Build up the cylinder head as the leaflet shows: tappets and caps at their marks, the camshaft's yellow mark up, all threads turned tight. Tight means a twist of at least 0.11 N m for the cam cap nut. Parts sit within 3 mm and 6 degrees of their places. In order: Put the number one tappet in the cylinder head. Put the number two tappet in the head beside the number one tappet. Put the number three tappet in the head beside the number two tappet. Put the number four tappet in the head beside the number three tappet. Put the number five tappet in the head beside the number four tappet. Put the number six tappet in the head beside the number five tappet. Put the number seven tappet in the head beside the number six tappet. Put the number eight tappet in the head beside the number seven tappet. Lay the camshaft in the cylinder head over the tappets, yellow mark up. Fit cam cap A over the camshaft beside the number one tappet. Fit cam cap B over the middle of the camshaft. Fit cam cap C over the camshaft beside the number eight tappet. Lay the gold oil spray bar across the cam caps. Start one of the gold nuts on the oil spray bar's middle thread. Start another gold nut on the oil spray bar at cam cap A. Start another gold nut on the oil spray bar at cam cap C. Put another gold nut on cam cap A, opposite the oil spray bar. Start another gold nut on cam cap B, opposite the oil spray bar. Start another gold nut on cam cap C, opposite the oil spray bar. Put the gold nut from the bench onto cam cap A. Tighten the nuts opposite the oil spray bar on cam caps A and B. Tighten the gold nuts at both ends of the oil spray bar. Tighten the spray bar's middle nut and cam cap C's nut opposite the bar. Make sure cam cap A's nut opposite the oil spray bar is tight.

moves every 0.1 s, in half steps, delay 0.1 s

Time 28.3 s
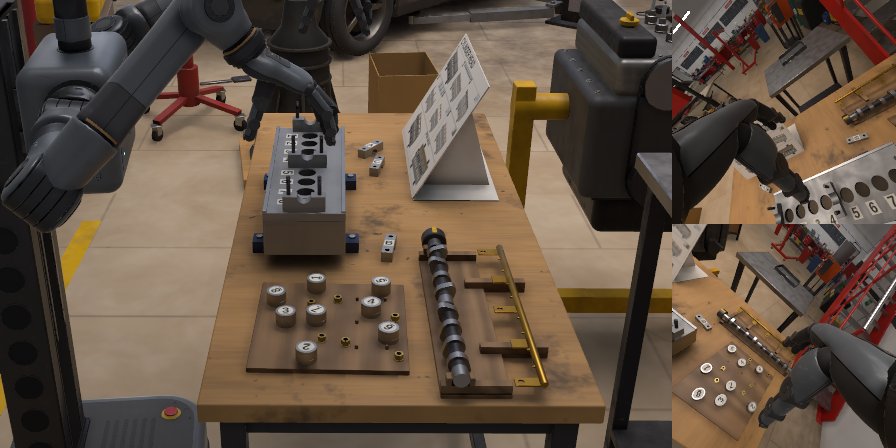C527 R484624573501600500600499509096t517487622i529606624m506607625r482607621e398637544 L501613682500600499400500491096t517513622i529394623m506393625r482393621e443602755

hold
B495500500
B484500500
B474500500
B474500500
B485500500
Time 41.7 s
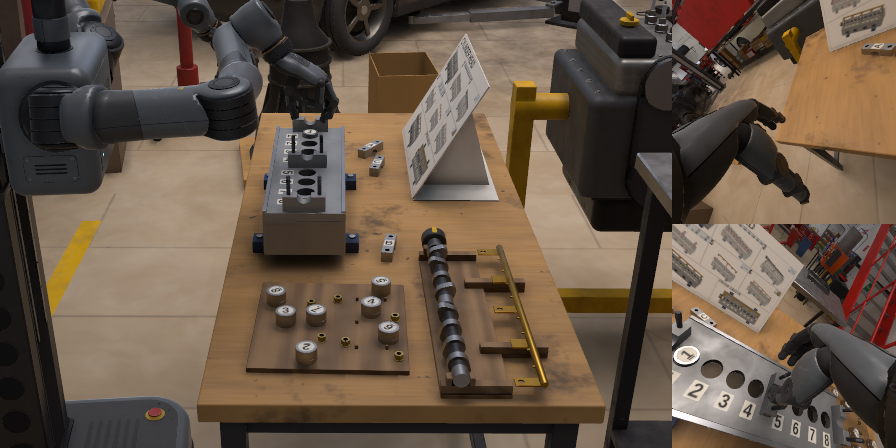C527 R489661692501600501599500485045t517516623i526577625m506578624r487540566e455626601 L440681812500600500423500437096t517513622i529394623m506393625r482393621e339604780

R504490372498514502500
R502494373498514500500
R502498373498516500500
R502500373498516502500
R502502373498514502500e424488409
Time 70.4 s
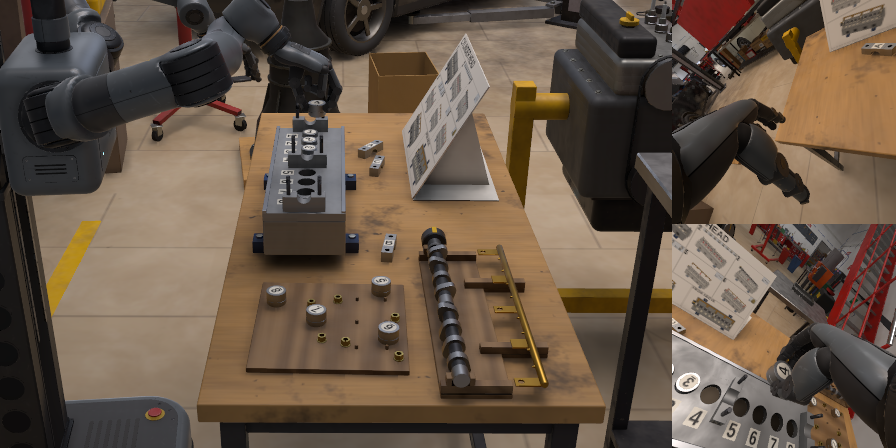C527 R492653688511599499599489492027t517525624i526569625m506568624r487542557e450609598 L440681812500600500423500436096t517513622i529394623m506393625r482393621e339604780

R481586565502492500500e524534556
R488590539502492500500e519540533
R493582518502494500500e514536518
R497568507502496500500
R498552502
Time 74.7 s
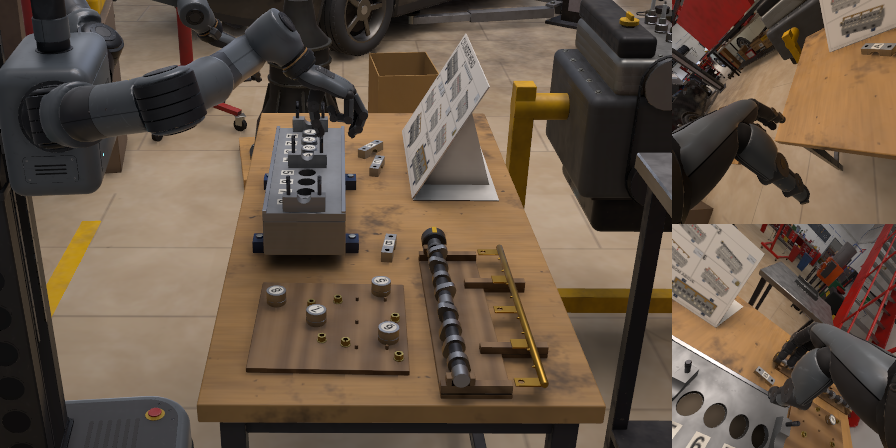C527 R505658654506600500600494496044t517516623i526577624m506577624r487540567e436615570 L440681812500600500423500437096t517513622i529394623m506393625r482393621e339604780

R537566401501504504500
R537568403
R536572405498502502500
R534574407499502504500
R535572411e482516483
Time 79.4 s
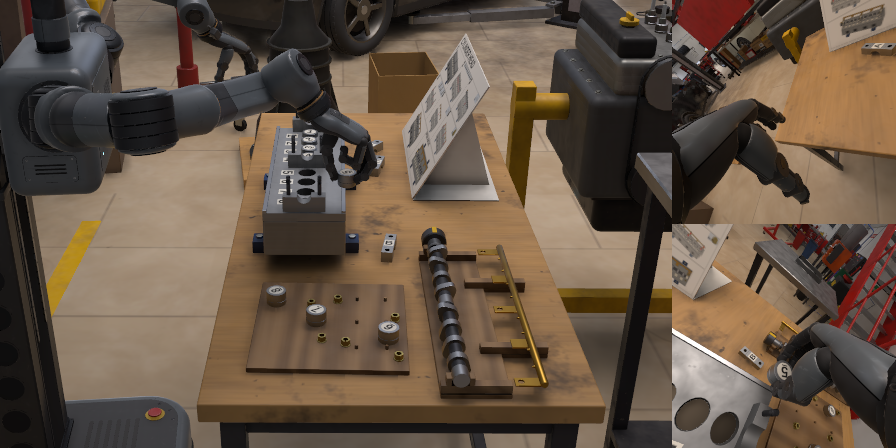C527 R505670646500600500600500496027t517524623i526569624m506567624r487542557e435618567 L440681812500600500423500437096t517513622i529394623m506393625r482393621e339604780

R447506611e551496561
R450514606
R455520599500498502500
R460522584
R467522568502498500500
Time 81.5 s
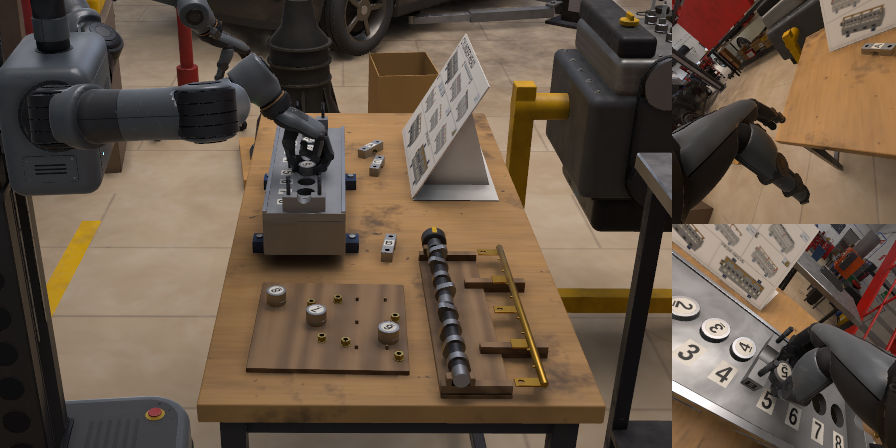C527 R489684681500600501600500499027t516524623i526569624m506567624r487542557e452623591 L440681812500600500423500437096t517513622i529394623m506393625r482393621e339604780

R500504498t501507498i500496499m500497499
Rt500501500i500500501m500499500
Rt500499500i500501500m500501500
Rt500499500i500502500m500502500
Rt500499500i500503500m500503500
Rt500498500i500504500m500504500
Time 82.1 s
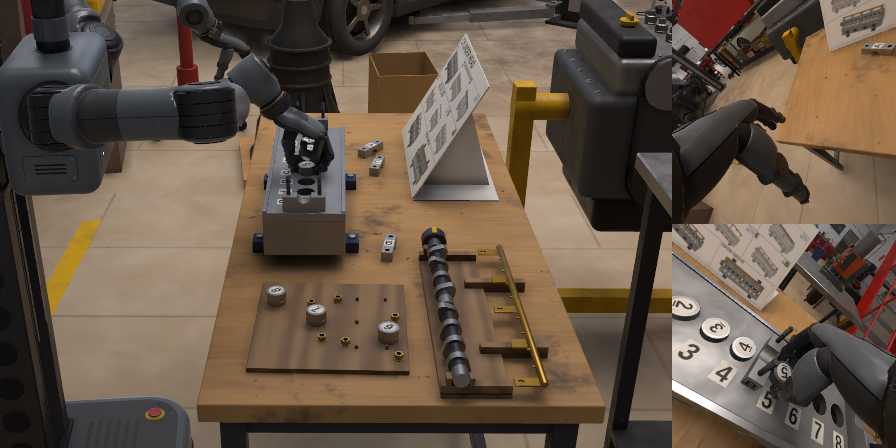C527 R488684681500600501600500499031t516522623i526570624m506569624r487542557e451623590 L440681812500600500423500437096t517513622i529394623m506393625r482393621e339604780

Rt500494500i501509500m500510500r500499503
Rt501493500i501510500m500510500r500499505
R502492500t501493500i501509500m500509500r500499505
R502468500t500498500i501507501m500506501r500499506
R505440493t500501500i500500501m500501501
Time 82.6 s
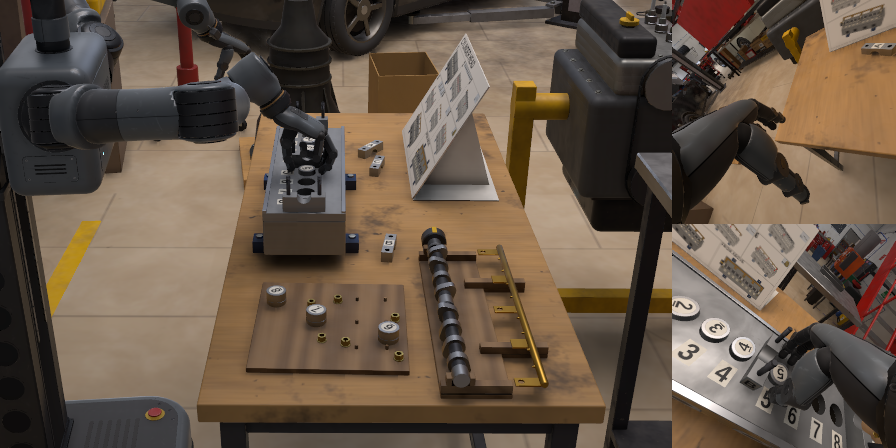C527 R489681681499600501600501499050t517514623i527581624m506580624r487541563e451622590 L440681812500600500423500437096t517513622i529394623m506393625r482393621e339604780

R506418478i500496500m500497500r500500503e481460479
R515416452m500496500e469458459
R524430419i500497500r500500501e454466436
R534452395
R539478382500502500500
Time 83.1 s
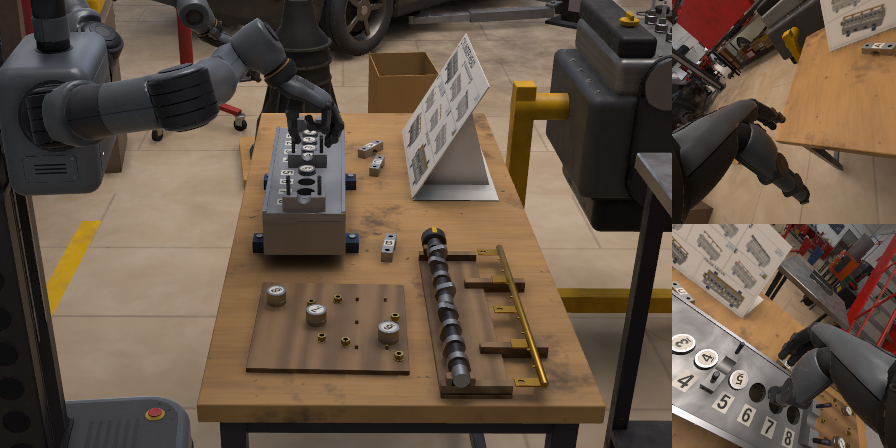C527 R494662665499600501600501499045t517516623i526577625m506577625r487540566e441614576 L440681812500600500423500437096t517513622i529394623m506393625r482393621e339604780

R540500377
R539512380
R537520382
R537528382e437504452
R539532382
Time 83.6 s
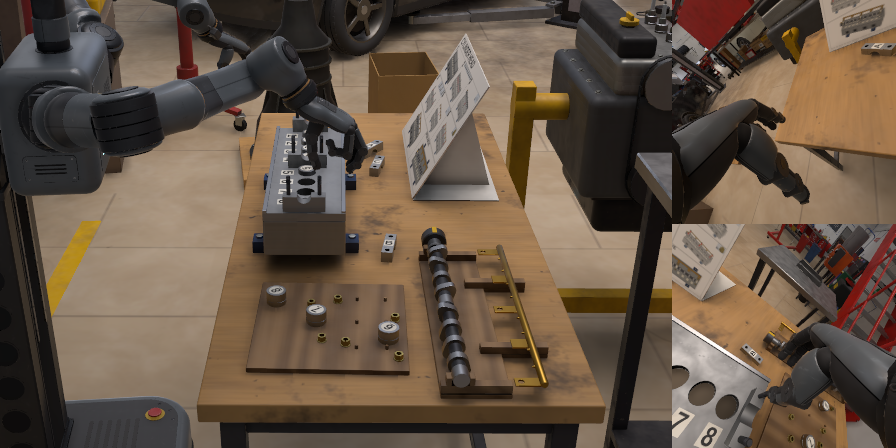C527 R504666632499600501600501499044t517516623i526577625m506577625r487540567e423616559 L440681812500600500423500437096t517513622i529394623m506393625r482393621e339604780

R537538382
R535542384
R535544384498502498500
R536548386
R536550388
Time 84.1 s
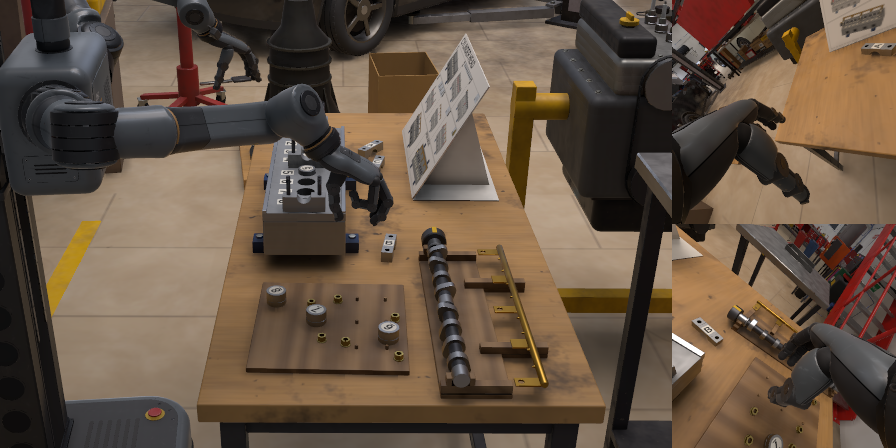C527 R514677599500600500600500498044t517516623i526577625m506577625r487540567e412619552 L440681812500600500423500437096t517513622i529394623m506393625r482393621e339604780

R535552391
R531554394
R528552406e506508501
R525548421
R520540439
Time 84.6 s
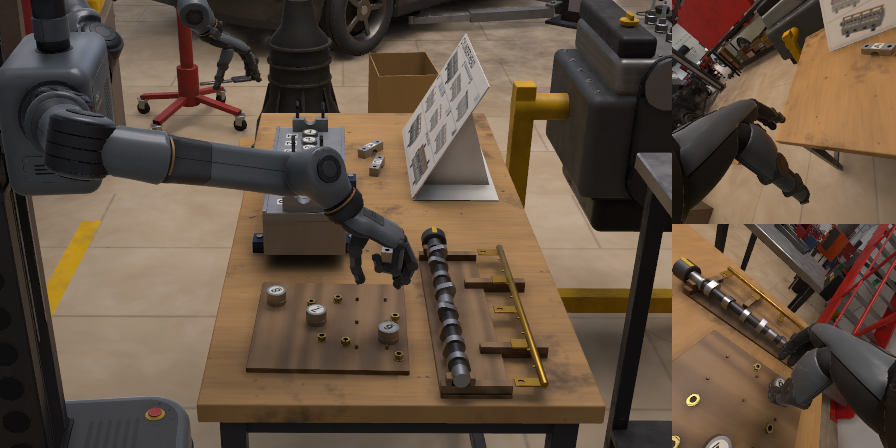C527 R522691572500600500600500498044t517516623i526577625m506577625r487540567e412622551 L440681812500600500423500437096t517513622i529394623m506393625r482393621e339604780

R513536456
R507526474
R502512489
hold
hold
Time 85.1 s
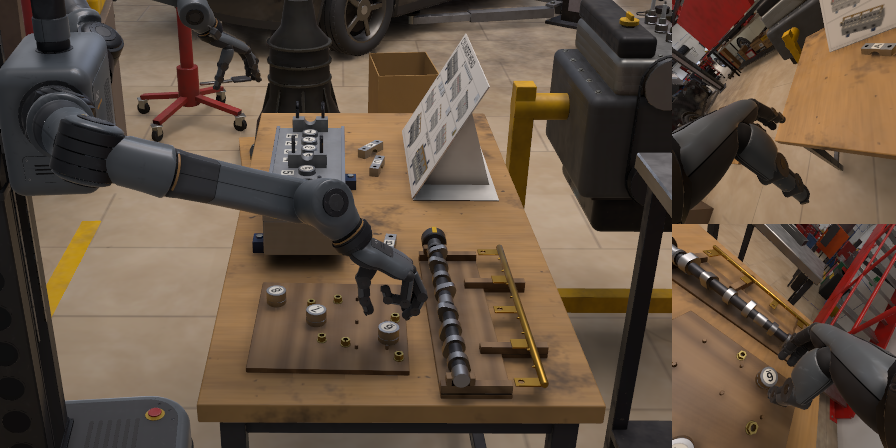C527 R524697566500600499600500498044t517516623i526577625m506577625r487540567e414624552 L440681812500600500423500437096t517513622i529394623m506393625r482393621e339604780

hold
R505514503
R509530504502500500500
R507538503
R502538500
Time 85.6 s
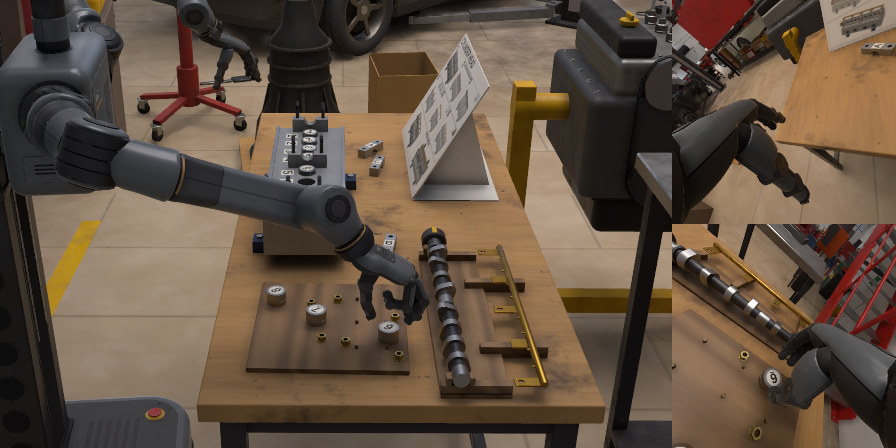C527 R525702567500600500600500498044t517516623i526577625m506577625r487540567e416626552 L440681812500600500423500437096t517513622i529394623m506393625r482393621e339604780

R498532500
R498522500
hold
R500504500
hold
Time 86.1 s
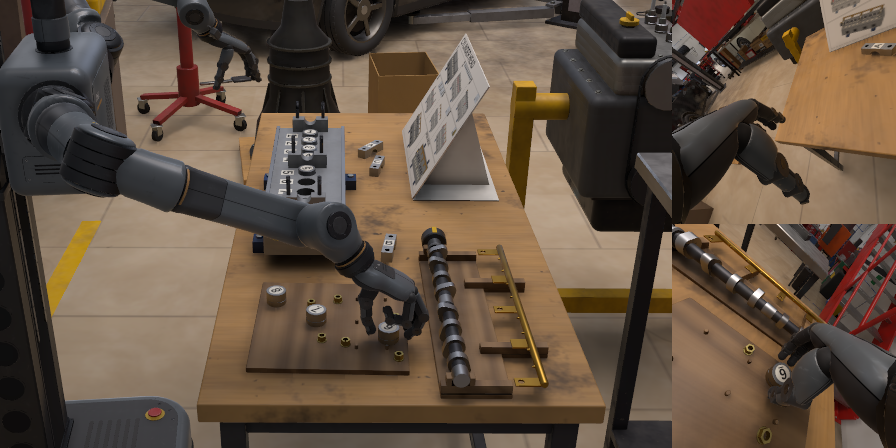C527 R525707567500600500600500498044t517516623i526577625m506577625r487540567e417628552 L440681812500600500423500437096t517513622i529394623m506393625r482393621e339604780

hold
Rt500502500i500497500m500497500
R500502500t500508500i499492500m500492500
Rt500511500i499488500m500488500
R500502500t500511500i499490500m500490500
Rt500496500i500500499m500495500
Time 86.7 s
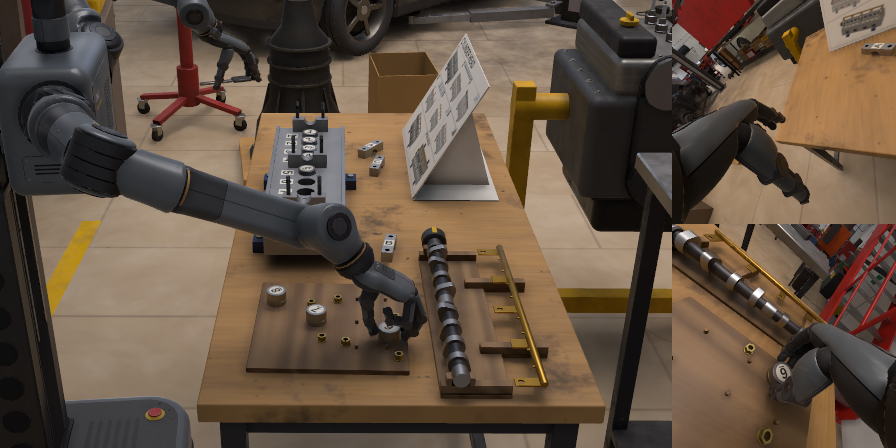C527 R525707567500600500600500498030t517523624i526569625m506568625r487540567e417628552 L440681812500600500423500437096t517513622i529394623m506393625r482393621e339604780

Rt500503499i500497499m500499499
Rt501510498i500495499m500497498r500500498
Rt501514497i500494499m500497498r500500497
R500496500t501512498
R500476500i499493499m500495499r500500497
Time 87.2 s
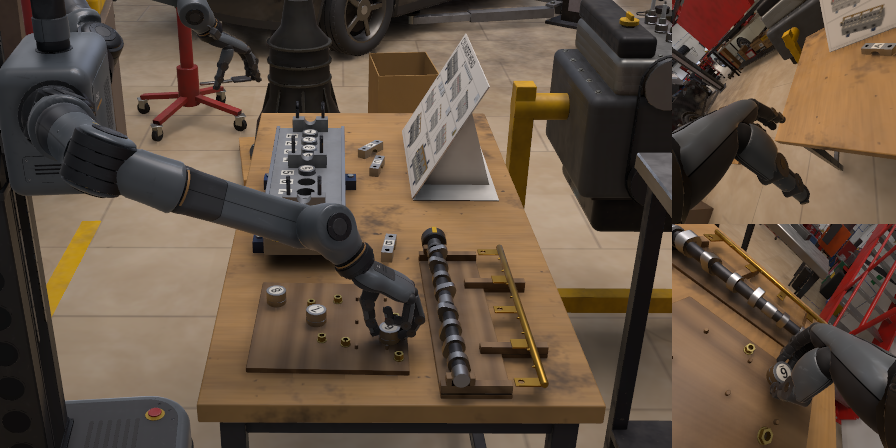C527 R525708567500600500600500498028t516523623i525568625m506567624r487540564e417628552 L440681812500600500423500437096t517513622i529394623m506393625r482393621e339604780

R498448502r500500497
R495422515
R488406533t502512498m500495498r500500497
R479404557t502514497i499492498m500494498
R473408579t502516496r500501497
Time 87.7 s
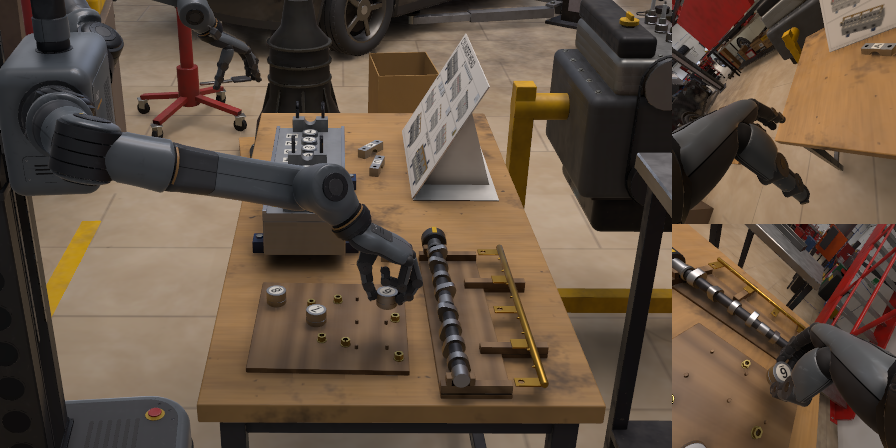C527 R522687574500600500600500498028t517523623i525568625m506566625r487540560e412622551 L440681812500600500423500437096t517513622i529394623m506393625r482393621e339604780

R468416594i499491497m500493497e488472502
R466426601r500501498
R463434606r500501499
R461442608
R462448612
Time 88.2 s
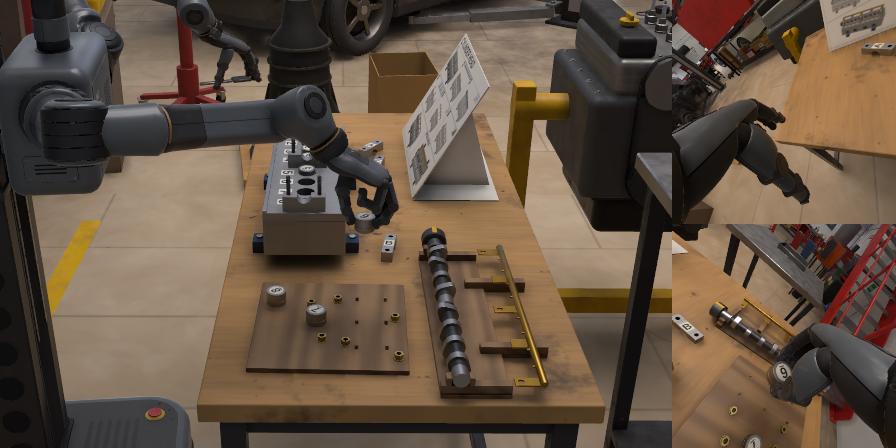C527 R513668601501600500600499498027t517523623i525568625m506566624r487542557e411617552 L440681812500600500423500437096t517513622i529394623m506393625r482393621e339604780

R460454614
R460460614e540486524
R459466617e547484531
R457474619e555488538
R458484621e563490546
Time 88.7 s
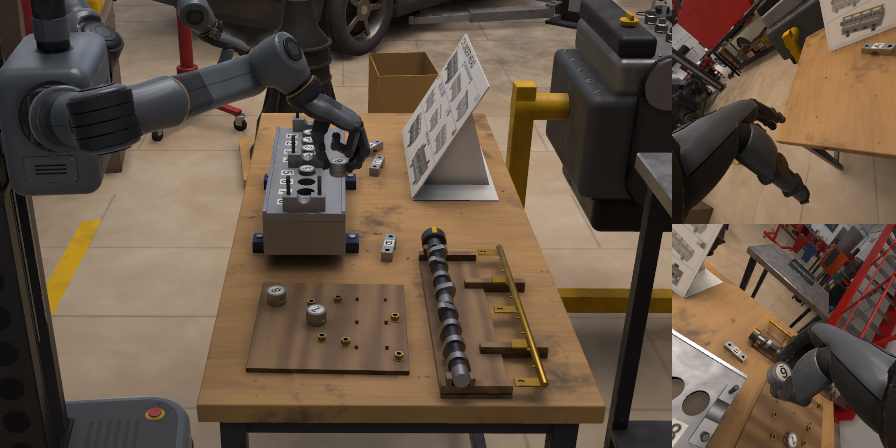C527 R502658634500600500600500498027t517523623i525568625m506566624r487542557e423613559 L440681812500600500423500436096t517513622i529394623m506393625r482393621e339604780

R457498619e566494554
R457512619500498502500e568498562
R461534610e566508564
R466554595e557512560
R475568566
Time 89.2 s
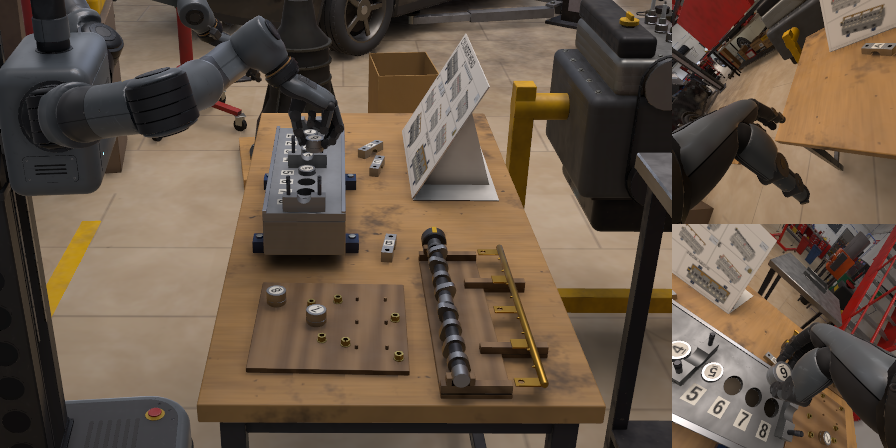C527 R491664664499600500600501498027t517523623i525568625m506566624r487542557e441614576 L440681812500600500423500436096t517513622i529394623m506393625r482393621e339604780

R486572540
R491564518
R495548507
R498524500
hold
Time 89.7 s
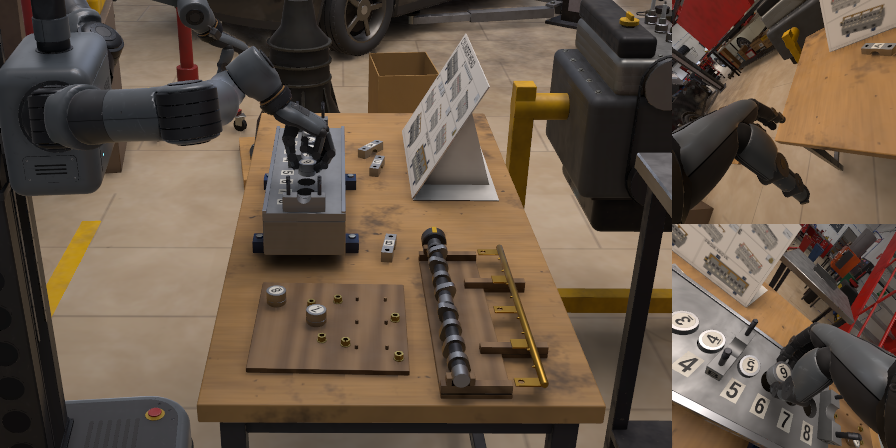C527 R489679670499600500600501498027t517523623i525568625m506566624r487542557e446620581 L440681812500600500423500437096t517513622i529394623m506393625r482393621e339604780

R500500500
hold
hold
R498506498
R495514497
R495518497
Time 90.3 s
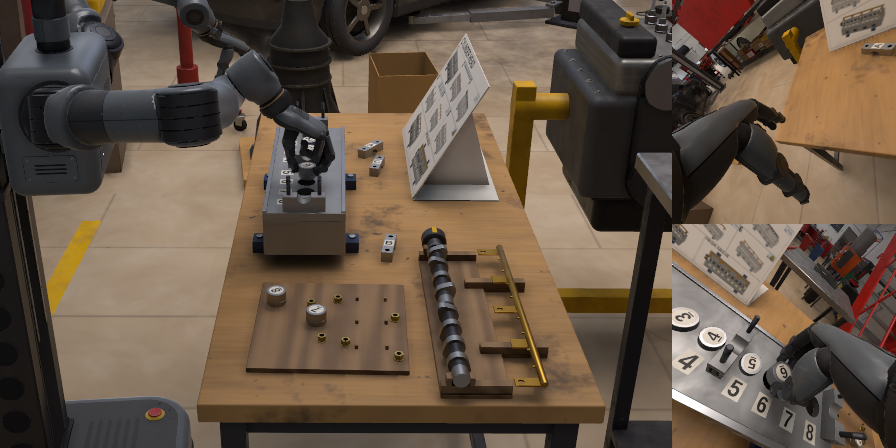C527 R489680670499600500600501498027t517523623i525568625m506566624r487542557e446621580 L440681812500600500423500437096t517513622i529394623m506393625r482393621e339604780

R500516498
R500516500
R500514500
hold
hold
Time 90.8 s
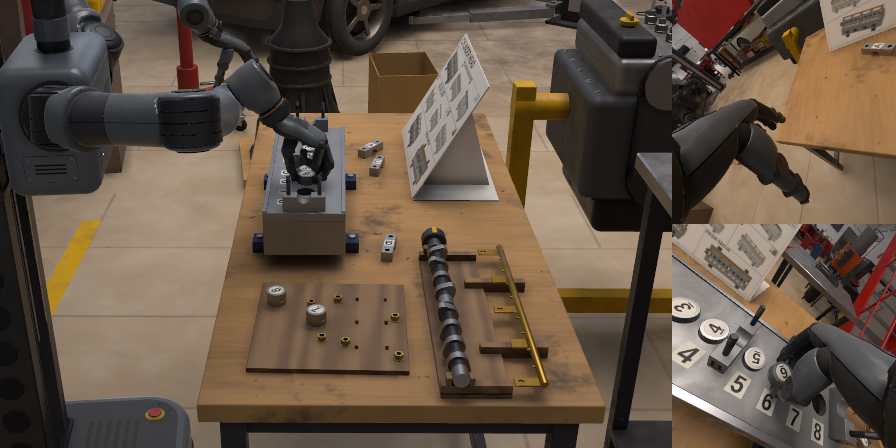C527 R489684670500600500600500498027t517523623i525568624m506566624r487542557e446623580 L440681812500600500423500437096t517513622i529394623m506393625r482393621e339604780

R500504500t502512498i499494499m500496499r500501499
Rt501504500i500498500m500499500r500501500
R500506500500500500500t500499500i500501500m500501500r500499500
Rt500499500m500501500r500499501
Rt500499500i500503500m500502500
Rt500498500i500503500m500503500
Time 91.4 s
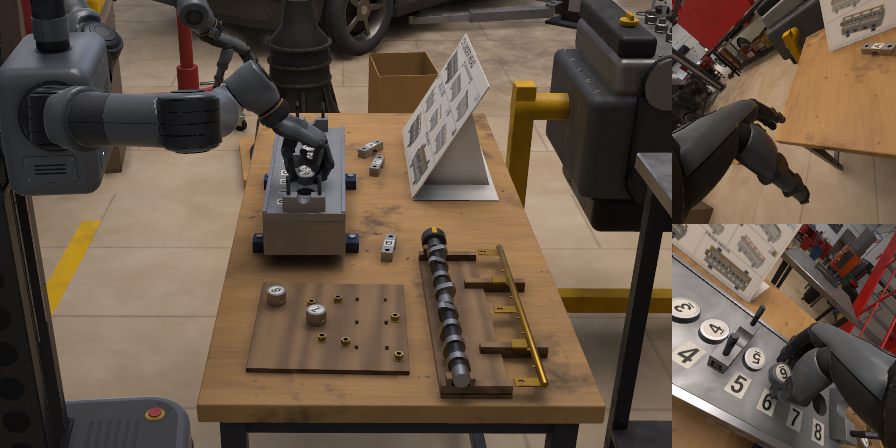C527 R489684670500600501600500499030t516521624i525568624m506567624r487542557e446623580 L440681812500600500423500437096t517513622i529394623m506393625r482393621e339604780

Rt500494500i501508500m500508500r500500501
Rt500492500i501510500m500511500r500499505
R500496498t500492500i501510500m500511500r500499505
R500472498i501508500m500508500r500499506e495482497
R502444489t501500500i500502500m500502500r500499505e485466487
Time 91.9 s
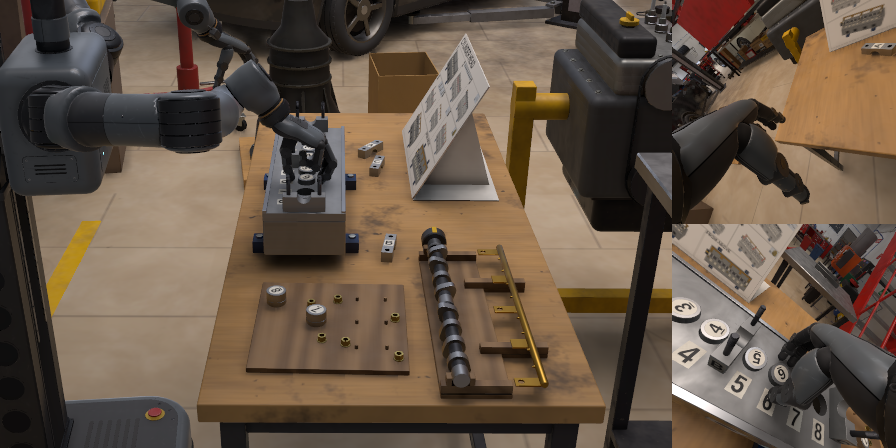C527 R489683670500600501600500498049t516513624i526579624m506579624r487541562e446622580 L440681812500600500423500437096t517513622i529394623m506393625r482393621e339604780

R502426469500498500500t500503500i500498500m500498500e469462468
R504426440t500504500i500497500m500497500r500500502e450466445
R507440407500496500500i500497500e429476425
R508462382e411486414
R510484371500496500500m500499500e400494421
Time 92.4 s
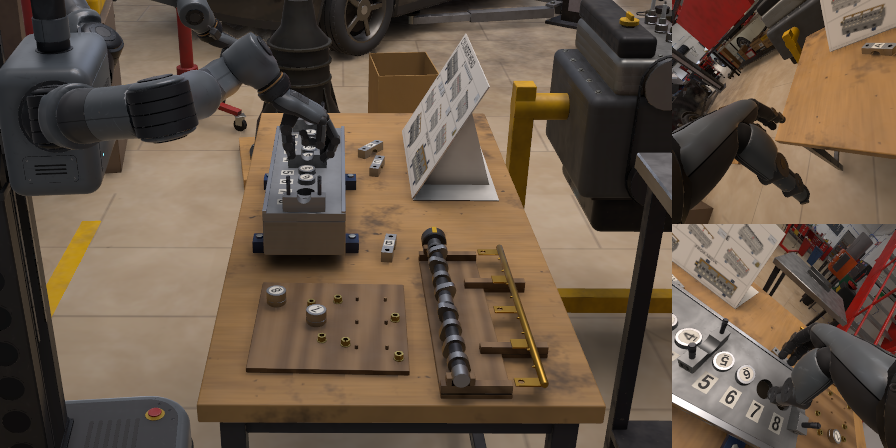C527 R490666654500600501600500501045t517516623i526577624m506578624r487540567e430614564 L440681812500600500423500436096t517513622i529394623m506393625r482393621e339604780

R511498373
R509510374498496500500
R507520376
R509530376500498500500
R509538378500496500500
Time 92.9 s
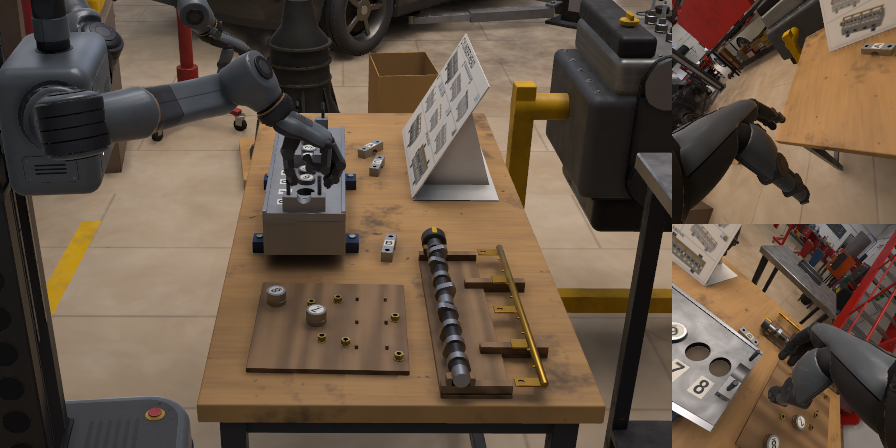C527 R492668619500600500600500504044t517516623i526577624m506577624r487540567e402615550 L440681812500600500423500437096t517513622i529394623m506393625r482393621e339604780

R508546380
R508556388500498500500
R508564398500496500500
R507570413
R505572436
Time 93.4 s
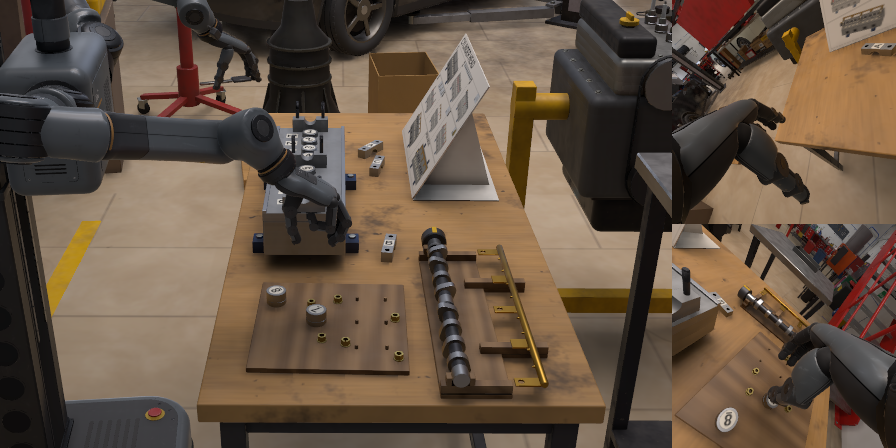C527 R494682588500600500600500508044t517516623i526577624m506577624r487540567e389614548 L440681812500600500423500437096t517513622i529394623m506393625r482393621e339604780

R502566459498498500500
R499556478
R500540490
R500518498
hold
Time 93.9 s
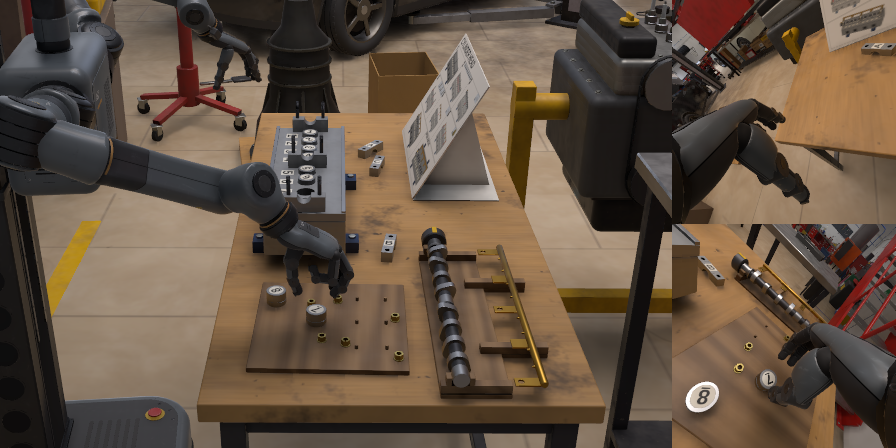C527 R494697580499600500600501509044t517516623i526577624m506577624r487540567e392616548 L440681812500600500423500437096t517513622i529394623m506393625r482393621e339604780

hold
R502514502
R503530504
R502538502502502500500
R502536500
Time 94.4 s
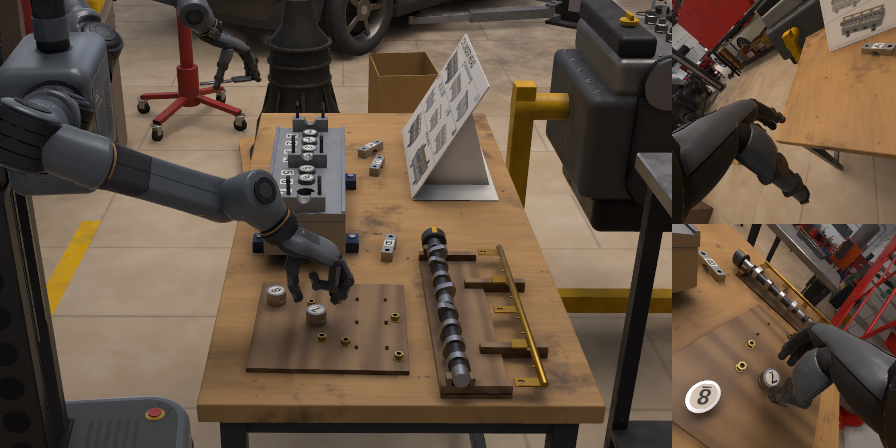C527 R495701580500600500600500509044t517516623i526577624m506577624r487540567e394618547 L440681812500600500423500437096t517513622i529394623m506393625r482393621e339604780

R500530500
R498522502
R498512500
hold
hold
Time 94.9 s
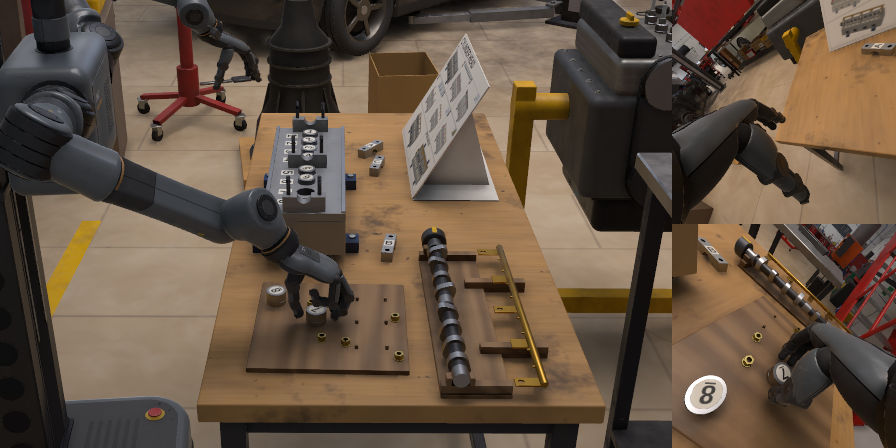C527 R495708580500600500600500508044t517516623i526577624m506577624r487540567e396619547 L440681812500600500423500437096t517513622i529394623m506393625r482393621e339604780

hold
Rt500505500i500495500m500495500
R502500500t500511500i499490500m500489500
R502502500t500511500i499489500m500489500
R500504500t501500500i500501500m500501500
Rt501504499i500500499m500501500r500500499
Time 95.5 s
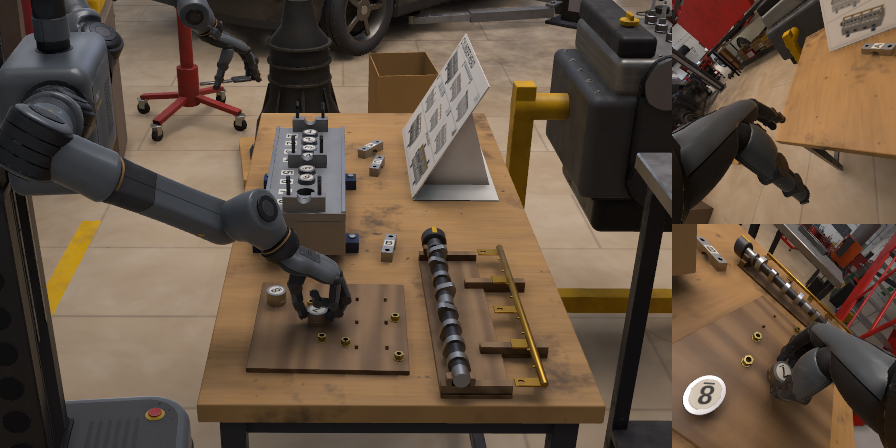C527 R495708580500600500600500508030t516523624i526570625m506569625r487540567e396619547 L440681812500600500423500437096t517513622i529394623m506393625r482393621e339604780

Rt501511497i500497499m500498498r500500497
Rt501516496i499492499m500492498
Rr500500497
R500496500i499491498r500500497
R500474500m500493498r500500497
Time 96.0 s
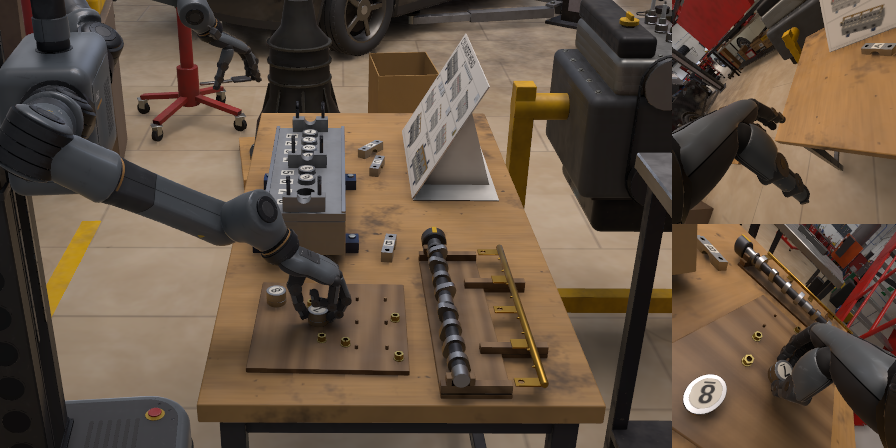C527 R495708580500600500600500508027t517526623i526570624m506569624r487540563e396619547 L440681812500600500423500437096t517513622i529394623m506393625r482393621e339604780

R501448504r500500497
R498428519r500500497
R496416540498502500500
R494410562r500501498
R494410581500502500500
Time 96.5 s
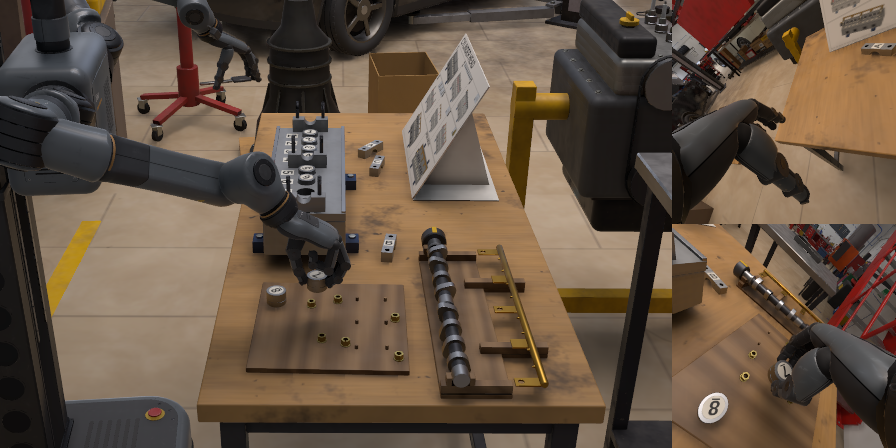C527 R494689588500600500600500507027t517525623i526570624m506569624r487541558e392615548 L440681812500600500423500437096t517513622i529394623m506393625r482393621e339604780

R494416591500504500500
R494424597t502514497r500501499
R491430604500502502500
R492436608500504502500e564494515
R492442612500504500500e574488523
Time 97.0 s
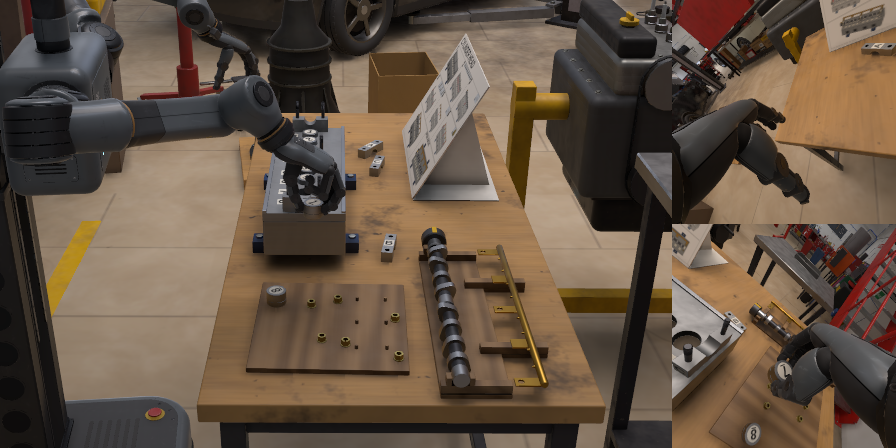C527 R492668616500600500600500503027t517525623i526569624m506569624r487542557e403615550 L440681812500600500423500437096t517513622i529394623m506393625r482393621e339604780

R491450616500504500500
R490468619
R490484620502502500500
R490514612502504500500
R493542595e580508561
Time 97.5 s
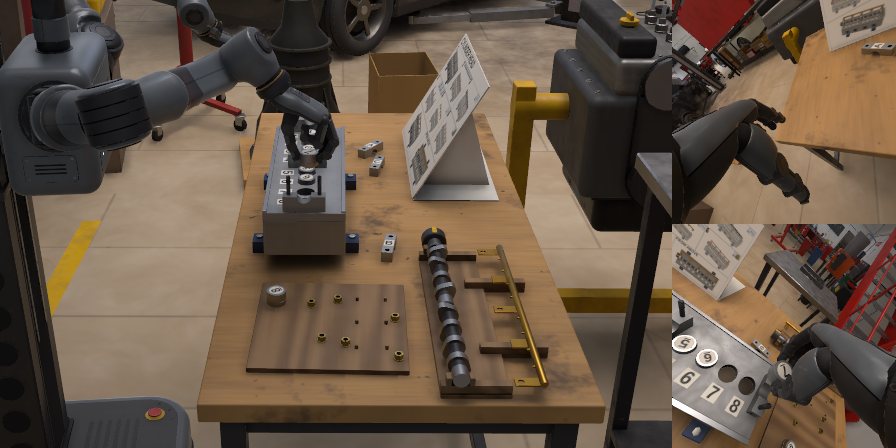C527 R490662648500600501600500500027t517525623i526569624m506569624r487542557e428614563 L440681812500600500423500436096t517513622i529394623m506393625r482393621e339604780

R493562565500502500500
R495568536
R497562515
R499548504502500500500
R500526500
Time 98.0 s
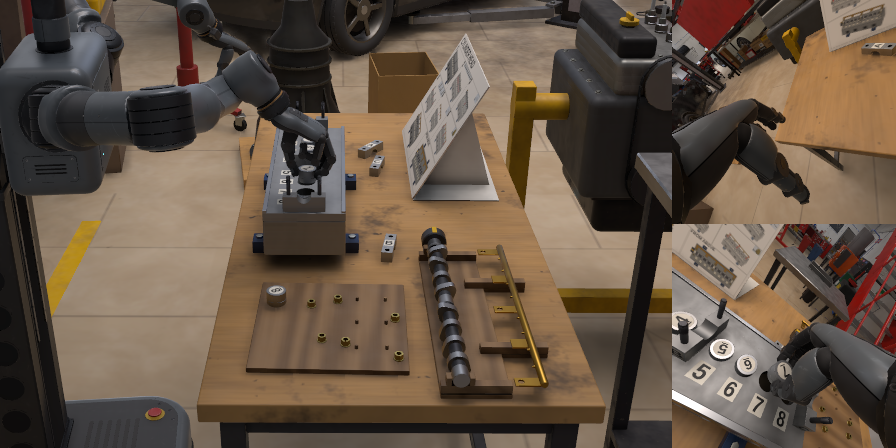C527 R489678658500600501600500499027t517525623i526569624m506569624r487542557e438620570 L440681812500600500423500437096t517513622i529394623m506393625r482393621e339604780

hold
hold
hold
R496504499
R494510499
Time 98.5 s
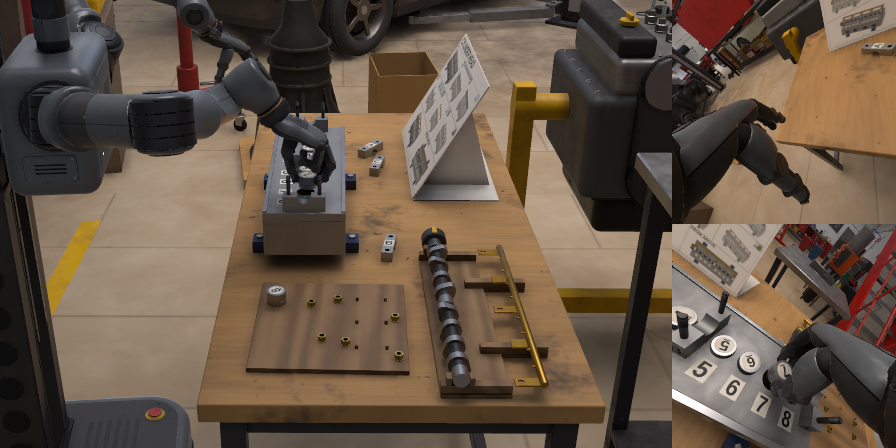C527 R489680658500600501600500499027t517525623i526569624m506569624r487542557e438620570 L440681812500600500423500437096t517513622i529394623m506393625r482393621e339604780

R496514499
R498516498
R500514500
R500512500
R500510498
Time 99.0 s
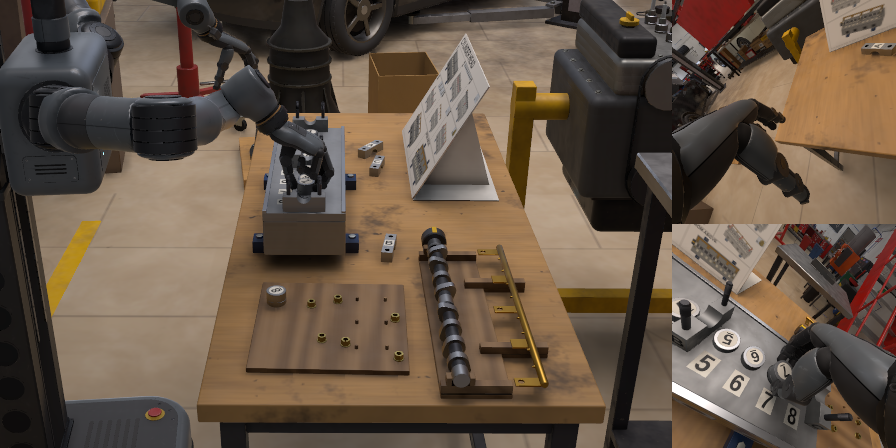C527 R488683658500600501600500499027t517525623i526569624m506568624r487542557e438622570 L440681812500600500423500437096t517513622i529394623m506393625r482393621e339604780

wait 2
R500502500t501507498i500496499m500497499
R500504500t500499500i500499500m500499500
Ri500501500m500501500
Rt500499500i500502500m500502500
Rt500499500i500503500m500503500
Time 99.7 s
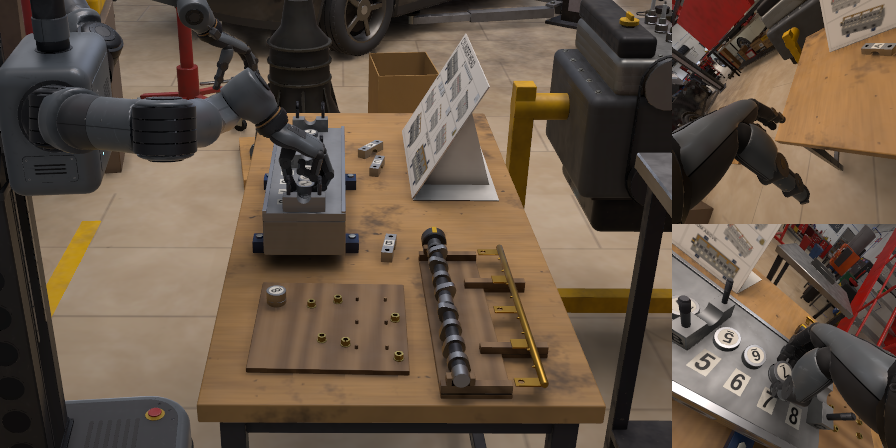C527 R488684658500600501600500499030t517523623i526570624m506569624r487542557e438623570 L440681812500600500423500437096t517513622i529394623m506393625r482393621e339604780

Rt500497500i500503500m500504500
Rt500493500i501508500m500508500r500499504
Rt500492500i501509500m500509500r500498506
Rt500492501i501509501m500508501r500498506
R500500500i501506501r500499505
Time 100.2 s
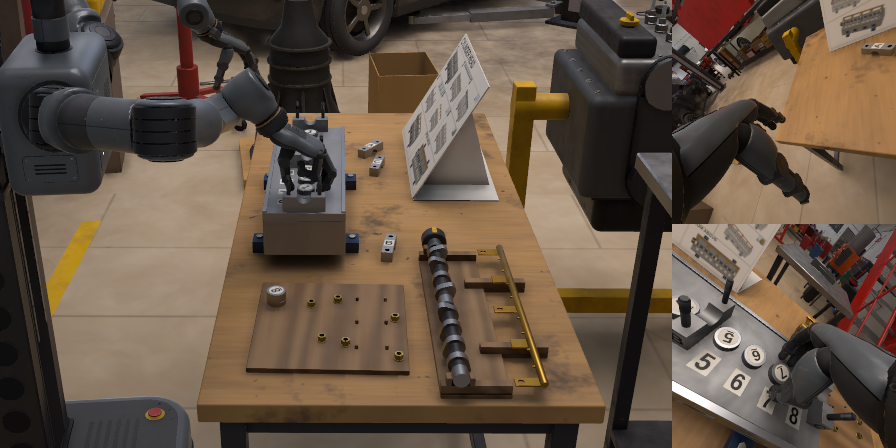C527 R488684658500600501600500499046t517516623i526579624m506578624r487540562e438623570 L440681812500600500423500437096t517513622i529394623m506393625r482393621e339604780

R502478500t500496500r500500504
R501454496t500501500
R496430482t500503500i500497500m500498500e474462485
R492420463i500495500m500497500e455456470
R486432431m500497500
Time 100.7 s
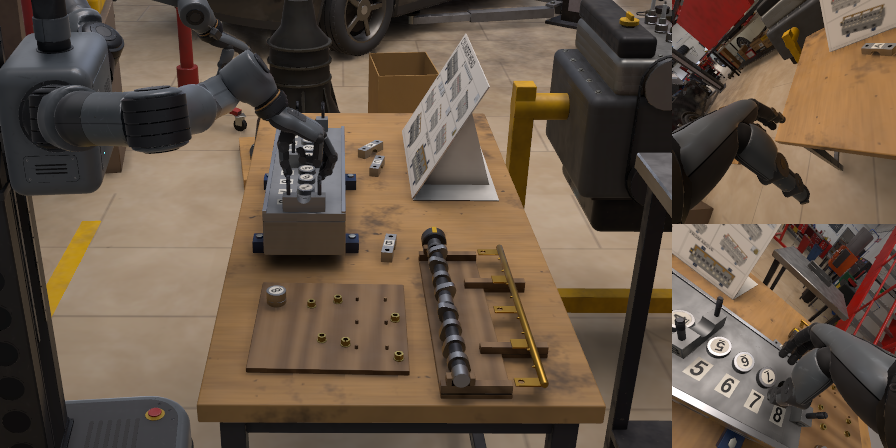C527 R488670654500600501600500499047t517515624i527580625m506579625r487540566e433616566 L440681812500600500423500437096t517513622i529394623m506393625r482393621e339604780

R483454406500496500500
R486478411499480506500
R490496431499462513500
R493504448497452517500
R497506454495448515500
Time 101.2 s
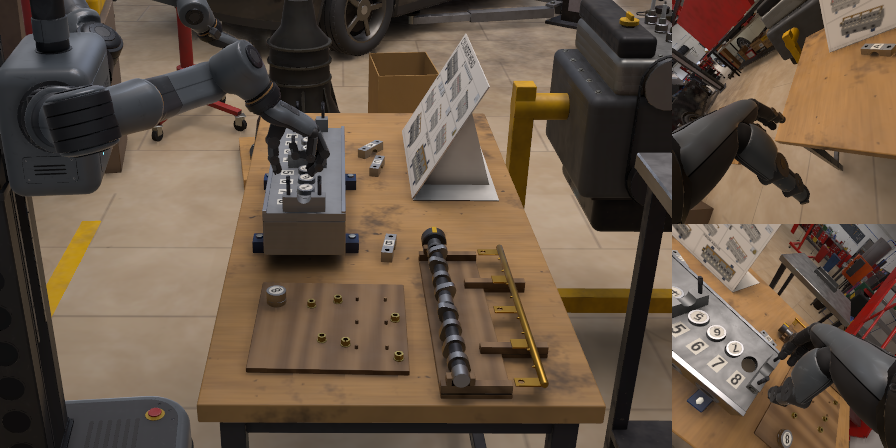C527 R483665633492600499597508523045t517516624i526577625m506577625r487540566e410613553 L440681812500600500423500437096t517513622i529394623m506393625r482393621e339604780

R495508456493446514500
R493512458493444514500
R493514458492442512500
R494516460492440510500
R492518461491436508500
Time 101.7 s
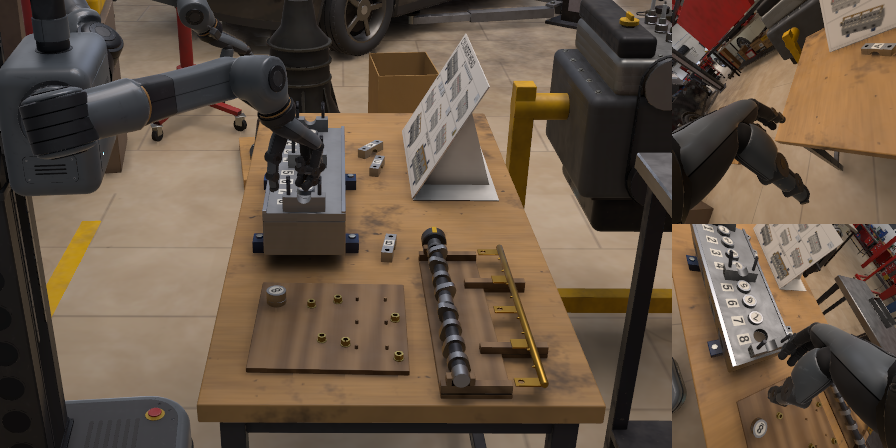C527 R482668621485598486571521568045t517516624i526577625m506577625r487540566e405613551 L440681812500600500423500437096t517513622i529394623m506393625r482393621e339604780

R490520461493432506500
R490522461495430503500
R490524461496430501500
R490528459500430500500
R492530461506428499500e504500501
